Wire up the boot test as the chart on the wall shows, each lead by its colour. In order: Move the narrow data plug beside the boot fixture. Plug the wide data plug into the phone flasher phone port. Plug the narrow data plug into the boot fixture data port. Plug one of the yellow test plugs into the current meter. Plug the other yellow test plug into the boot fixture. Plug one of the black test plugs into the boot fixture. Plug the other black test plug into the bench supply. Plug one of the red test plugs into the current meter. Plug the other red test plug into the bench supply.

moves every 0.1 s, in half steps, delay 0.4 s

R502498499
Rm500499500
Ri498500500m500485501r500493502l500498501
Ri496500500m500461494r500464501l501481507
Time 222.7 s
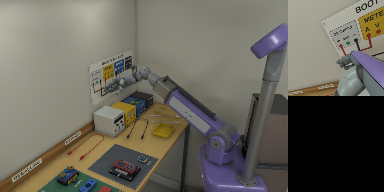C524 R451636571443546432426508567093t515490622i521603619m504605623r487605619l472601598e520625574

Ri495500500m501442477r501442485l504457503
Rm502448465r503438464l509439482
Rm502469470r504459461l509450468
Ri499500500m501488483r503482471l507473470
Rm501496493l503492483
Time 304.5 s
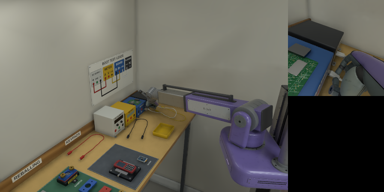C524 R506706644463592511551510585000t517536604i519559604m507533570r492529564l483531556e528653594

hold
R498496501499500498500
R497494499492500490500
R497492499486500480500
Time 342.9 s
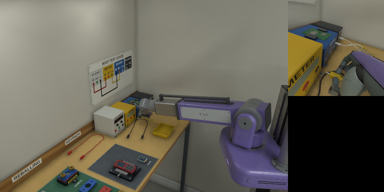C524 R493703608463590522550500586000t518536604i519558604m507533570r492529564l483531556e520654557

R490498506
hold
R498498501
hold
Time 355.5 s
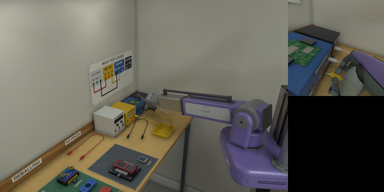C524 R503703633462590523552500585000t518536605i519557603m507533570r492529564l483531556e526655578

hold
R496498501500502500500t503518488i504483487l501500501
R493498503t504527479i506476478m500500501r500500499l501500502
R491498505t505530473i507474472
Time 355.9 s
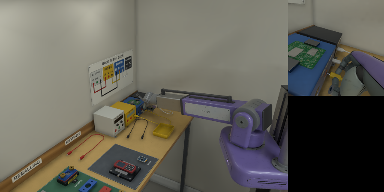C524 R501703634462590523552500585000t518536605i519557603m507533570r492529564l483531556e525655579

R491500505500502500500t506531473l500500501
R489504504t506531472m500500499
R490506502
R488502502500502500500
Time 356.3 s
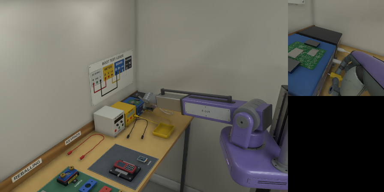C524 R500703634462590524553500585000t517536605i519556603m507533570r492529564l483531556e524655579

R485498501t506529474
R485496506500502500500
R486496508
R485500510
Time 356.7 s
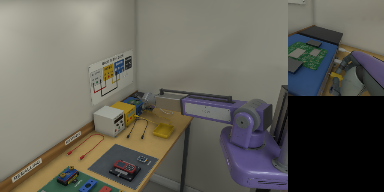C524 R499704634462589524554500584000t517538604i519558603m507533570r492529564l483531557e522655580

R485506512500500500500
R486508508
R490508502
R489506500
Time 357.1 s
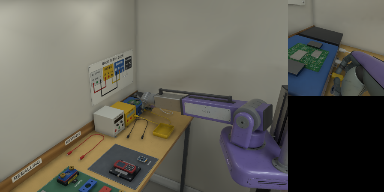C524 R498703635463589525555500583000t513538603i519558603m507533570r492529564l483531557e521655580

R489504500
R490504502
R491504504
hold
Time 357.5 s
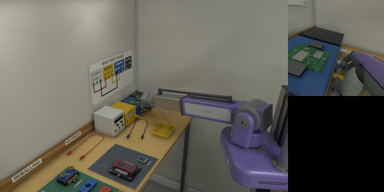C524 R497703635462589525555500583000t514538603i519558602m507533570r492529564l483531557e520655581

hold
R499502503499496498500t504516489i503483489r500500499
R504500500499492498500t500499500i500499500r500500501
R506500500i500501500r499500500
R506500500i500501500r500500499
R513502495t500499500i500501500r500500499
R522502490500498500500t500499499i500501500
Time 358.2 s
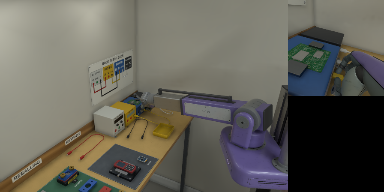C524 R497703635462589524554500584000t514538603i520558602m507533570r492529564l483531557e521655581

R527500487t499496499i499503500
R525500486500498500500i499503500
R516500492i500502500m500500501r500500501
R507500495t502498501i500500501m499501508r500500503l499501504
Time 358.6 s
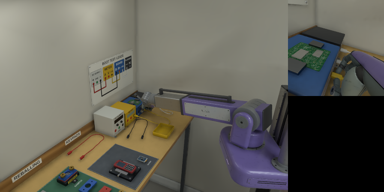C524 R499704635462590523552500585000t514536604i519561603m507533570r492529565l483531557e524655579

Rt503499501i500500501m499502509r499501509l500500506
Rt504501501i499500502m499504515r499503512l499501513
Rt503505500i500497500
R500498500i500496500
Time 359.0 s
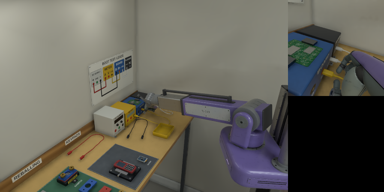C524 R503704633462589523551500586000t513533603i519563603m507533570r492529565l483531557e528655578

Ri501495499
Rt500502500i500496499
Ri501495499
Rt500502500i501496499
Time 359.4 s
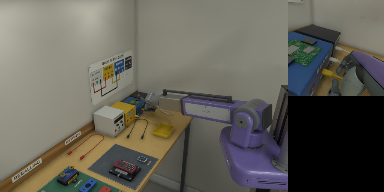C524 R503704633462590523551500586000t517534604i518562604m506536585r492531577l482532569e527655578

Rt500502500i501496499
Rt500503500i499500500
Rt501505497i501494497r500499499l501500500
Rt502515490i503485489m500498496r500499496l501499497
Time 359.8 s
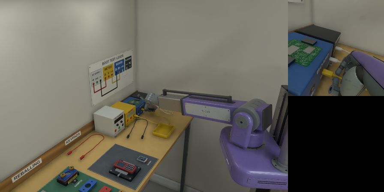C524 R503704633462590523551500586000t517537604i519556603m506536586r491532578l481532570e527655578

Rt503516488i504484487l502499496
Rt502515490i503486489m500498496r500499496
R498498501t502517488i503484487m500498496r500499496l502500496
R496498501i504484487m500498496r500499496l501500496
R494498502t503519486i504483485m500499496r500499496
R493498503t503521483i505480482m501499496r500499496l501499496
R491500504t504524480i506479479m501499496r500499496l501500496
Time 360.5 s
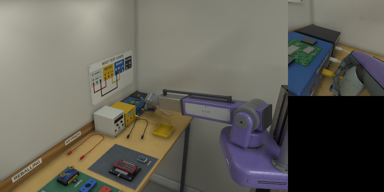C524 R503704633462590523551500586000t518540603i520554603m506535582r492531574l483531566e527655578

R489500504500502500500t505526477i507477476m500499496r500499496
R487500505t505528474i507475473m500499496r500499496l500500497
R484500504m500499496r500500496
R483498506m500500496r500500496
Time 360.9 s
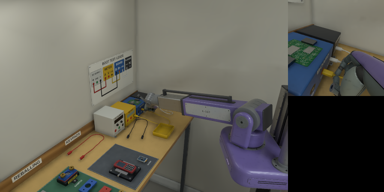C524 R503704633462589523552500586000t518540603i520554603m507533577r492529569l483531560e527655578

R481498507500500500500
R482500509i507476476m500501498r500500497
R482500509500500500500t509526476
R481502507
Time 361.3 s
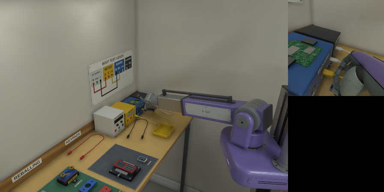C524 R502704633462589524553500585000t515542602i520553601m507532572r492529566l483531557e526656578

hold
hold
R481502505
R481502507499498498500
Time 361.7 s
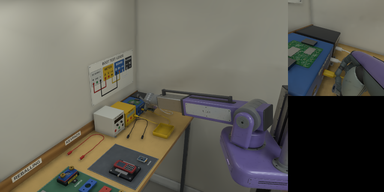C524 R502704633462589524554500584000t513542602i520553601m507533570r492529564l483531557e525656578

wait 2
R489500504
R496500501500494500500
R500500500
R502500499499496498500
R502500499
hold
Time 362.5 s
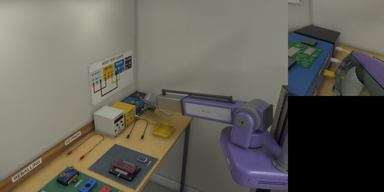C524 R502704633462589524553500585000t513542602i520553601m507533570r492529564l483531557e526655578

hold
Rt509524477
Rt509522480i506478479
Rt508521482i505480481
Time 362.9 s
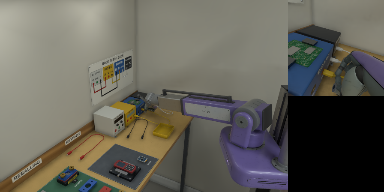C524 R503704633461589523551500586000t513544601i520552601m507533570r492529564l483531557e527655578

Rt506514490i503486489m500500503r499500503l500500502
Rt505500499i500500499m499501510r499500506l500501509
Rt504490503i498510503m499501513r499502511l500500510
R499500498t505487504i498512503m499503513l500502511
Rt505488504i498512504r500502506
Rt502494500i499506501m500503504r500501503l500502505
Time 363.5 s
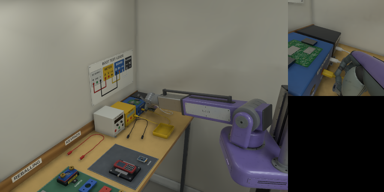C524 R503704633462589523551500586000t513543602i520552602m507533573r492528567l483531559e527655578

Rt500500499i500501500
R503494497500498500500
R509478490500494500500l500500501
R513462478500488500500t499497500i499502501
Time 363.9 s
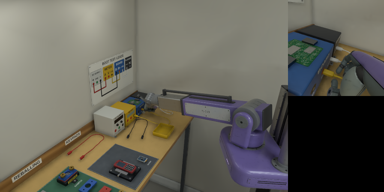C524 R502704633462590523551500586006t518530606i518565605m506536586r491531577l482532569e527655578

R511452457500472500500i499503501
R507454440500456500500
R502466428502444499500
R495476425502438499500
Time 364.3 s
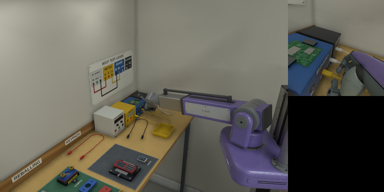C524 R504700631461590521548500588005t518531604i518565605m506537586r491531578l482532570e530652576

R488484425499438498500
R482490425499436498500
R478496425500436500500
R475500424500436500500
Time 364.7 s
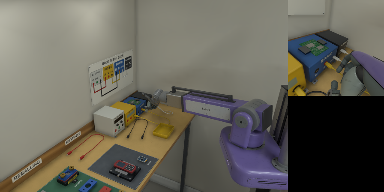C524 R504693616457590506512499599008t517528604i518567606m506537587r491531578l482532570e542646567

R471502425500436500500
R468506427498434501500
R465508426498434501500
R461510427498436501500
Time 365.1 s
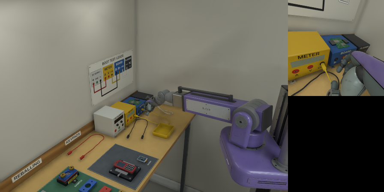C524 R499692600460591488468499595009t517528604i518567606m506537587r491531578l482532570e548644562

R456512425498436501500
R453516428498436501500
R453518434498440501500
R454520441497446499500
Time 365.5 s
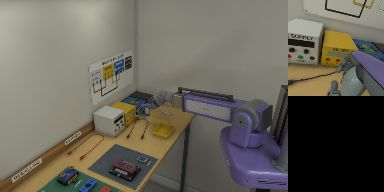C524 R492694584470591471429499571009t517528604i518567606m506537587r491531578l482532570e546645563

R463520454497462499500
R477518473497476499500
R491510486
hold
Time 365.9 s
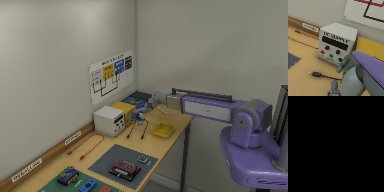C524 R483697570485591461407499536009t517528604i518567606m506537587r491531578l482532570e535649565

hold
R499502498500500500500
R490512491506500500500
R483524483512500498500
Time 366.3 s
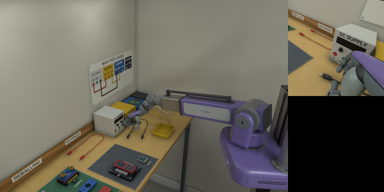C524 R480700566489591459403500525009t517528604i518567606m506537587r491531578l482532570e531651566

R479536478516498496500
R476542477516498496500
R483540485510500498500
R493534494
R501520497
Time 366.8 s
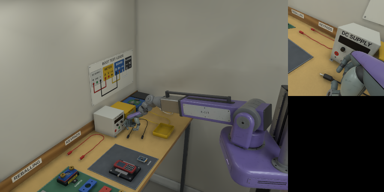C524 R478704564491593464403500525009t517528604i518567606m506537587r491531578l482532570e528654561

R502506499
hold
Rt500502500i500498500
Rt501505500i501495500
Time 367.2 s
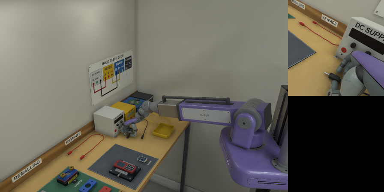C524 R475712562492595470403500525008t517528604i518567605m506537587r491531578l482532570e525659558

Rt500505500
Ri501495500
Ri501495499
Ri501495499
Rt500502500i500495499
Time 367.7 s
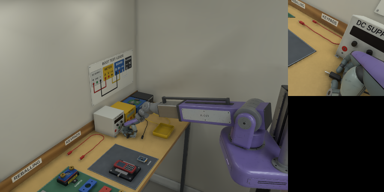C524 R475712562492595470403500525003t518532604i518563605m506537587r491531578l482532570e525659558

Rt500503500i500495499
Rt500504498i500496497m500499499r500500498l501500499
Rt501509495i502491494m500498496r500499496l501499496
Rt501513492i503488490l502499496
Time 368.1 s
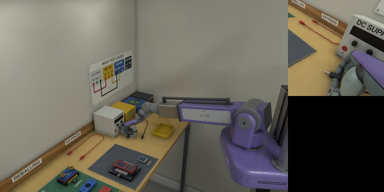C524 R475712562492595470403500525000t518534604i519558604m506537587r491531578l482532570e525659558

Rt501510494i503489493m500498496r500499496l502499496
Rt500505497i501494497m500498496r500499496l502500496
Rt500503498i501496498m500498496r500499496l501499496
Rt500503497m500499496r500499496l501499496
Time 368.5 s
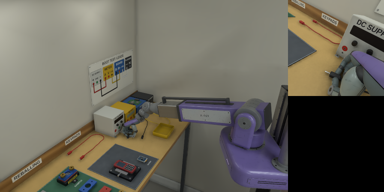C524 R475712562492595470403500525000t518536603i519557603m506535584r492530575l482531567e525659558

R500498500i501494497m500499496r500499496l501499496
R500488500m500499496r500499496
R503478501500502500500m500499496r500499496l500500498
R513474506500510500500m500499496r500499496l500501498
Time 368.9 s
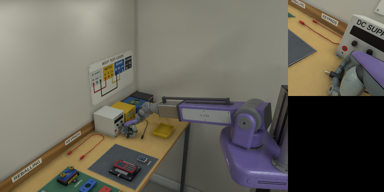C524 R475712562492595470403500525000t518536604i519558604m506533579r492529572l484530562e525659558

R525474516500520500500m500499496r500500496
R539470530500534500500
R548468542498548501500m500500497r500500497l500500499
R552470551498556501500t500503497i502493496r500500497
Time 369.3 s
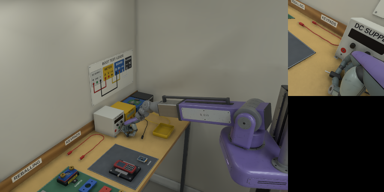C524 R476709562491595470404500527000t518536604i519558604m507532575r492528568l483530558e527656558

R551474555500560500500t500505496i502491495m500501498
R551476560500562500500t500506495i502490494r500501498
R547478561500562500500t500508495i501489493
R543482563502562499500t500509494i502488492
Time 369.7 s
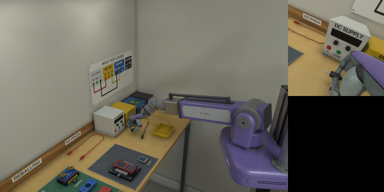C524 R484703570482595473417500556000t518536604i519558604m507532571r492528565l483531556e537651555

R538486565502562499500t501511493i502487491
R534490566502562499500
R532492567502562499500
R528496568502562499500i503488492
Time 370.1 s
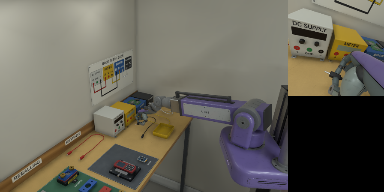C524 R494698583472594483449501586000t518536604i520558604m507532570r492529564l483531556e543647553

R525500572501564497500
R520506574501564497500
R513512574501562497500
R505520573500558496500
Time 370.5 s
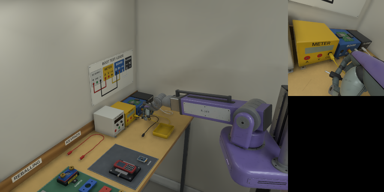C524 R501697597467594496490501600000t518536604i519557603m507532570r492529564l483531556e541646555

R496524568500550496500
R486524553501536497500
R483520534501522497500
R489512517
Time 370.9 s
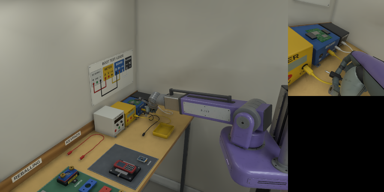C524 R504699613470595510533501594000t518536604i519557603m507532570r492529564l483531556e531648564

Rt500507494i502491495
R500500500t500503497i501495498
hold
hold
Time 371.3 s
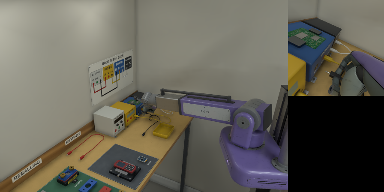C524 R501703621473595515550500587000t518536604i519557603m507532570r492529564l483531556e522652571

Ri501494496
hold
hold
hold
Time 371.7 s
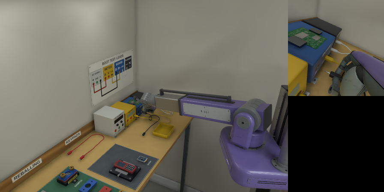C524 R501703622474595515550500587000t518536604i519558604m507532570r492529564l483531556e522652571

hold
hold
hold
hold
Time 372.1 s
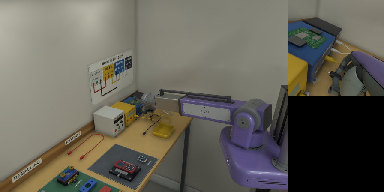C524 R501703622474595515550500587000t518536604i519558604m507532570r492529564l483531556e522652571

hold
R493500503501500504500
R483500506505500507500
R479500508
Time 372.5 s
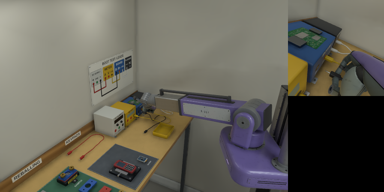C524 R501703622474595515550500587000t518536604i519558604m507532570r492529564l483531556e522652571

R482500509503500503500
R484498508
R488498507
hold
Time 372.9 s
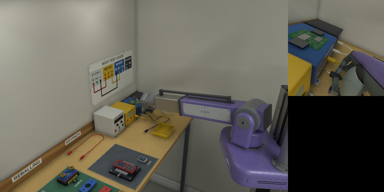C524 R498704623471594517550499587000t518536604i519558604m507532570r492529564l483531556e520653572

hold
Rt499503496i501493496
Rt499503497i501494497
R500498500t499504496i501492496m500500501l501500501
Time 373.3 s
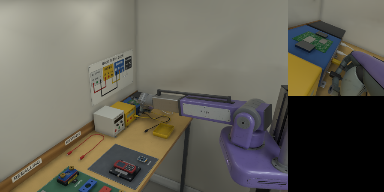C524 R496704624470594518550499587000t518536604i519558604m507532570r492529564l483531556e518653573

R496498501t500509494i502488493m500500502l501500502
R494498502t501512492i503486491m500500501
R493500505500502500500t502513490i503484489
R491502505t502516488i500483487m500500499l500500501
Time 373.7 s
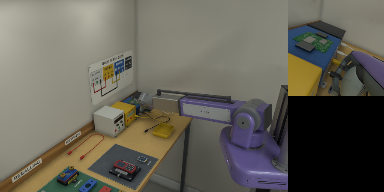C524 R496704624470594518550499587000t518537603i519558604m507532570r492529564l483531556e518653573

R491504504500502500500t503519486i503480485
R489504500t504522483i505478482
R487502499t505524480i505476478
R485500499500502500500t506526477i507474475
